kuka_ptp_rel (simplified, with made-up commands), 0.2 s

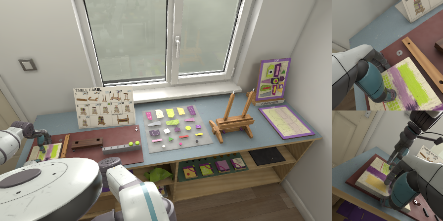R joints 78 -8 -89 72 -4 -88 94, 732 310 37, 37 -6 -93, 92 -15 37, 35, tips 21 27 154, 30 83 155, 6 83 155. L joints 94 34 -85 57 73 -54 17, 919 278 40, -23 4 -97, -96 16 24, 64, tips 21 -18 153, 34 -102 155, 9 -102 155. Torso joints 478. Base. Camera -125 -160 1112, 69 -28 -67, -35 -94 2

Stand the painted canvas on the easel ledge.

R: PTP_REL {A1 0.27, A2 0.13, A3 0.36, A4 0.69, A5 0.16, A6 -0.53, A7 -0.42}
R: GRIP(20.2)
R: SET_thumb({thumb_x 1.0, thumb_y 2.2, thumb_z -1.0})
L: PTP_REL {A1 0.32, A2 0.27, A3 0.10, A4 0.69, A5 -0.14, A6 -0.49, A7 0.38}
L: GRIP(48.8)
L: SET_index({index_x 0.2, index_y 1.2, index_z 0.1})
L: SET_middle({middle_x 0.2, middle_y 2.7, middle_z -0.4})
